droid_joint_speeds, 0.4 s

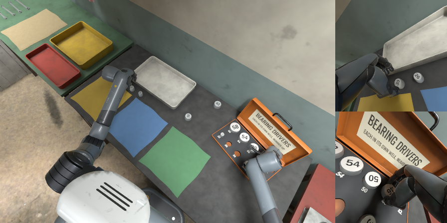R joints 24 59 -42 101 24 -64 71, 611 -336 34, 0 -1 -100, 92 -39 1, 34, tips 17 21 123, 26 71 124, 6 72 124, -14 42 56. L joints 15 26 15 91 20 -74 3, 597 480 67, 1 0 -100, -98 -21 -1, 48, tips 17 -14 124, 26 -79 125, 6 -79 125, -13 -40 67. Torso joints 658. Base. Camera 133 -75 977, 40 26 -88, 54 -84 0

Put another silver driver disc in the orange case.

[0.00, 0.00, 0.00, 0.01, 0.00, -0.01, 0.00, 0.56, -0.005, -0.069, 0.014, 0.004, 0.041, 0.006, 0.000, 0.041, 0.009, 0.000, -0.001, 0.003, 0.00, 0.00, 0.00, 0.01, 0.00, 0.00, 0.00, 0.50, 0.000, 0.000, 0.000, 0.000, 0.000, 0.000, 0.000, 0.000, 0.000, 0.000, 0.000, 0.000, 0.000, 0.000, 0.000, 0.000]
